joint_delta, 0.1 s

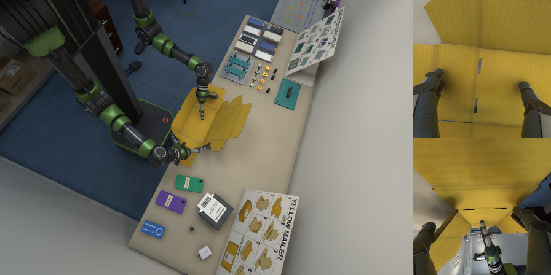R joints 17 3 80 60 -60 157, 527 -168 891, 0 74 -67, -100 -3 -4, 126, tips 0 -88 137, 12 62 149, -12 98 132. L joints -11 2 89 37 -71 89, 529 77 868, 28 2 -96, 0 -100 -2, 126, tips 0 76 145, 12 -74 147, -12 -75 146. Torso joints 748. Base. Camera 680 -490 1887, -7 36 -93, 92 39 8

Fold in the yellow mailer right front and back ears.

R491497513497503516481t500525509i500478502m500482511 L501501483505510489492t500494503i500500500m500522506 B500500500
